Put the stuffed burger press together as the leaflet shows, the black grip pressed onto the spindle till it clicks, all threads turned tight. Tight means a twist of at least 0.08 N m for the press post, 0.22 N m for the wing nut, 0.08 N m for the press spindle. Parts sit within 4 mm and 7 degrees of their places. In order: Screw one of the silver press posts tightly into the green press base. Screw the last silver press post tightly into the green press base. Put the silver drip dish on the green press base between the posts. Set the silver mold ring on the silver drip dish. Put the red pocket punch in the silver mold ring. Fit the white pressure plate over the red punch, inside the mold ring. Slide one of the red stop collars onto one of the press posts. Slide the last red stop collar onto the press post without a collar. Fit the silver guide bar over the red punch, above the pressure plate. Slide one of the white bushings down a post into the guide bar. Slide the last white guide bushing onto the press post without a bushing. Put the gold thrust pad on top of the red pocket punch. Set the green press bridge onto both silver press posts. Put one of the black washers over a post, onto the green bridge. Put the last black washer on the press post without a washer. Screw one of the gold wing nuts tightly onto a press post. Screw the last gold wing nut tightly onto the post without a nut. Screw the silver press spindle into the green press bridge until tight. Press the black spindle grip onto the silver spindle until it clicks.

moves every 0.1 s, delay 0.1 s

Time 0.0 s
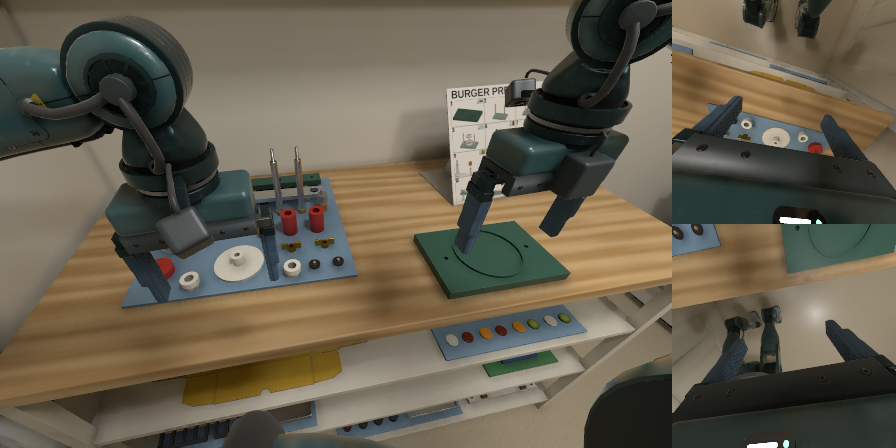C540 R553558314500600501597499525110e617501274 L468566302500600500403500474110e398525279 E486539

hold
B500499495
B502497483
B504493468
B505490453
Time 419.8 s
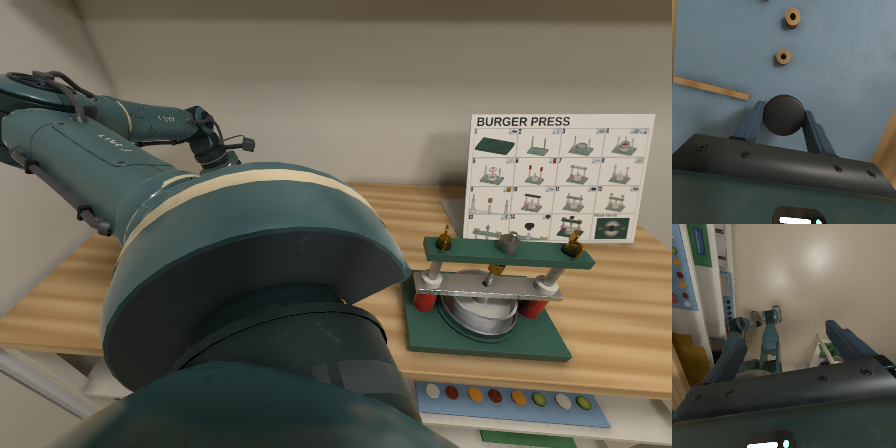C540 R590558182501600500531499405110e554501116 L444605393530595498495499400052e423528324 E572539

L502462498500501500500
L505454496500502499500
L514454492500506499500e500482490
L525460487500509500500e500484490
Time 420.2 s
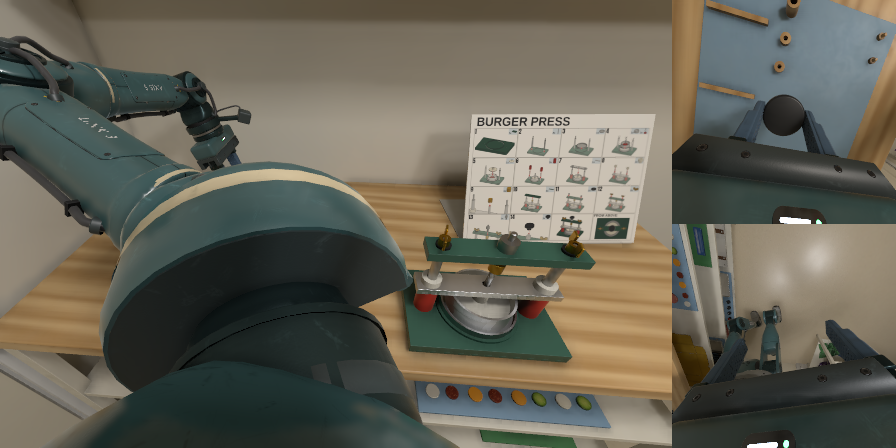C540 R590558182501600500531499405110e554501116 L445587392530595498493500400052e424520321 E572539

L533468482500512500500
L539475479500514500500
L542481477500515499500
L544486476499516499500
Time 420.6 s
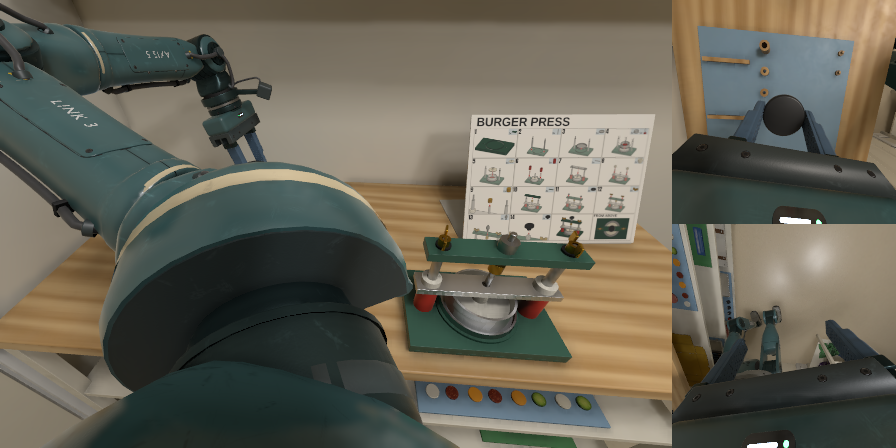C540 R590558182501600500531499405110e554501116 L461574384529596493474501404052e424513317 E572539

L544489476499516500500
L545490476500517500500
L545490476500517499500
L544490476499516499500
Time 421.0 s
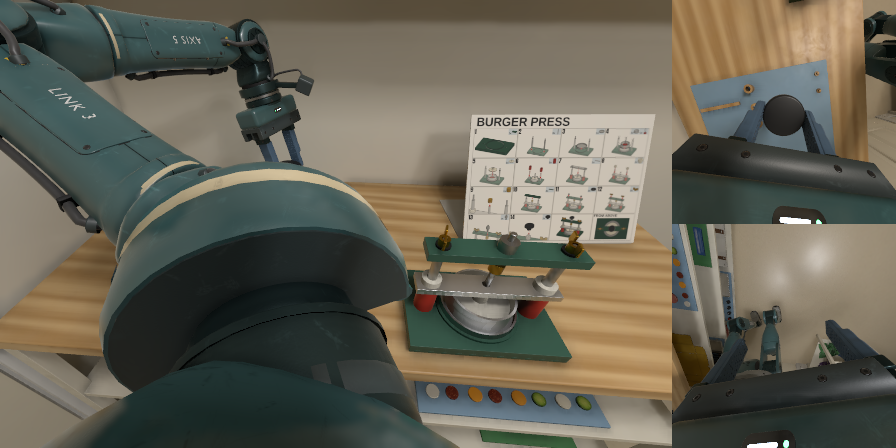C540 R590558182501600500531499405110e554501116 L480569373526596486450500413052e426510318 E572539

L544491476499516499500
L544491476500516500500
L544490476500516500500
L544490476500516499500
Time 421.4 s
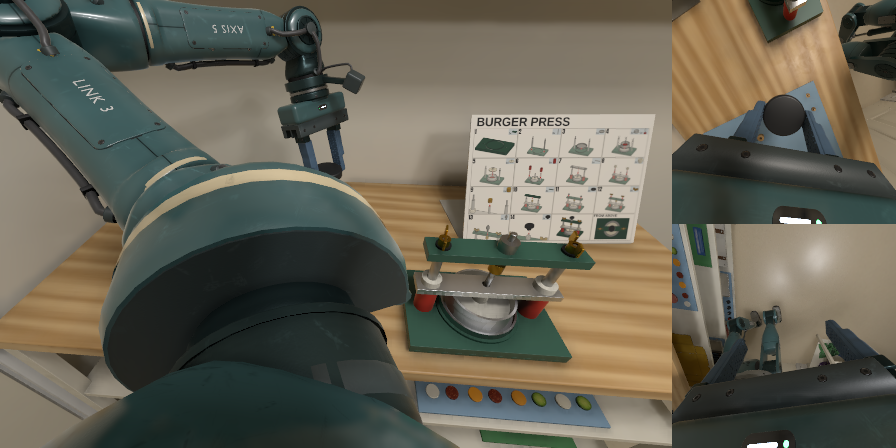C540 R590558182501600500531499405110e554501116 L500565362521596480430500428052e431509324 E572539

L544490476500516499500
L543490476499516500500
L544490476499516500500
L544491477500516499500
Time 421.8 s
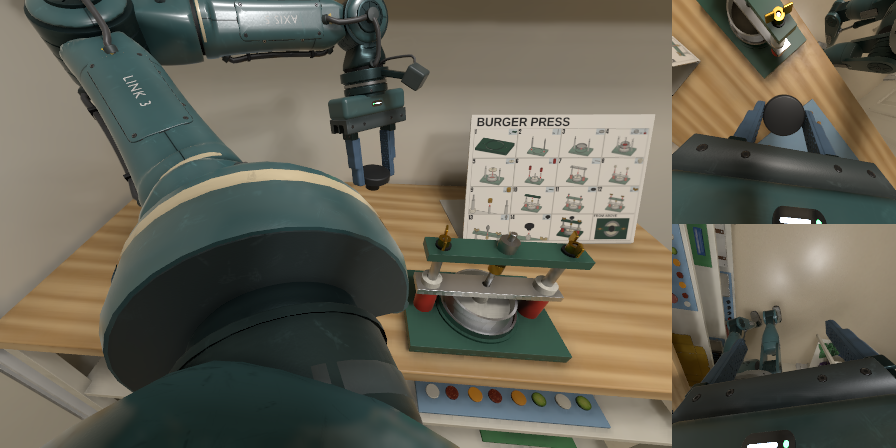C540 R590558182501600500531499405110e554501116 L520560352515596475415500448052e440510336 E572539

L539492479500514499500
L536492481500513499500
L532492483499512499500e538527528
L526494486499509500500e534518520
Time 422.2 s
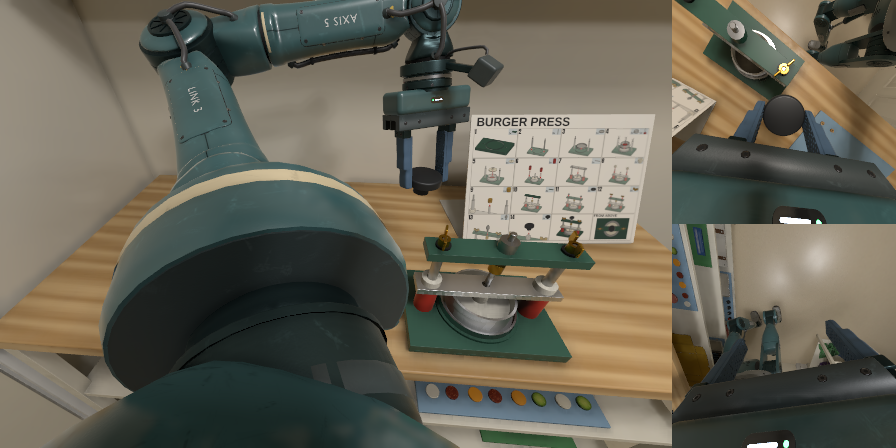C540 R590558182501600500531499405110e554501116 L536557343509596473405500468052e456517350 E572539

L522495489500507500500e524491506
L521495489500508499500e519469496
L525494486500510499500e524460491
L534496482500512499500e535460490
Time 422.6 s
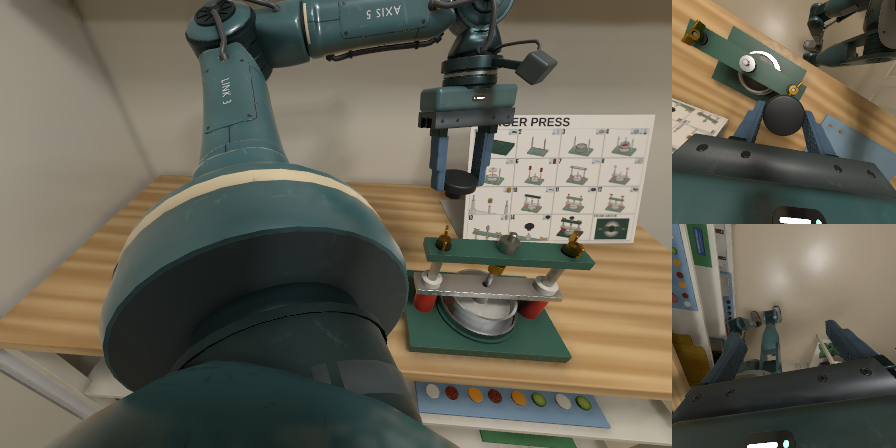C540 R590558182501600500531499405110e554501116 L547555337505596471402499481052e468515354 E572539

L541500479500514499500
L540510479500514499500
L533518482500512499500
L519518490500507499500
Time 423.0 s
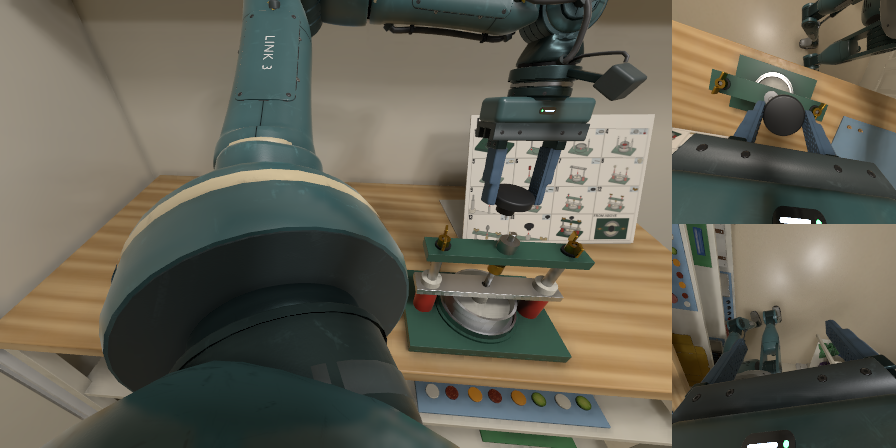C540 R590558182501600500531499405110e554501116 L563557328499596471400499501052e486500350 E572539

L507514497500503499500
hold
L500502500
L500500500
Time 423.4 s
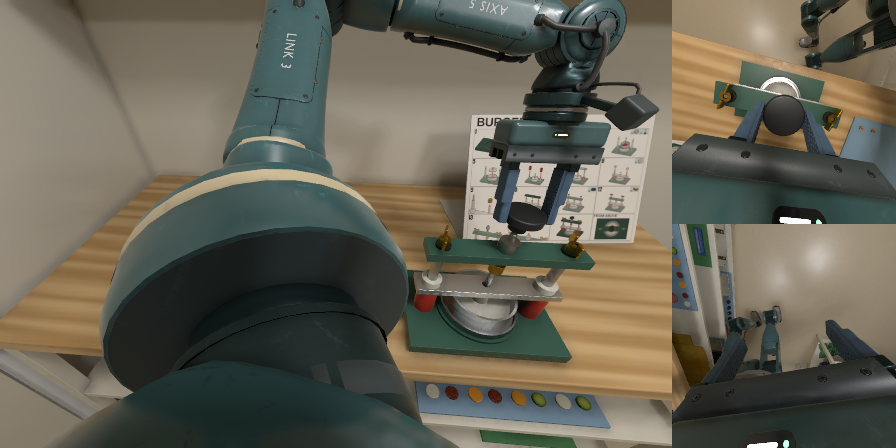C540 R590558182501600500531499405110e554501116 L566562327498596471400500506052e493499350 E572539

hold
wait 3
L500502500
L500503500
L500504500
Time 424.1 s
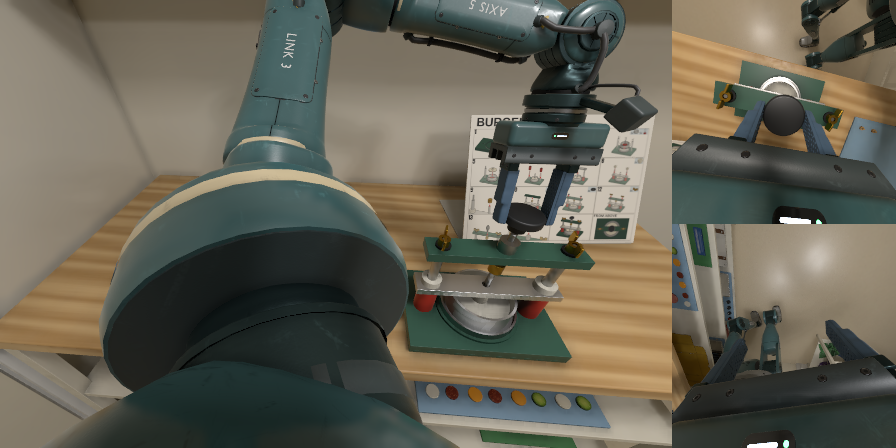C540 R590558182501600500531499405110e554501116 L566563327498596471400500506052e493499350 E572539

L500504500
L500504500
L500504500
L500506500
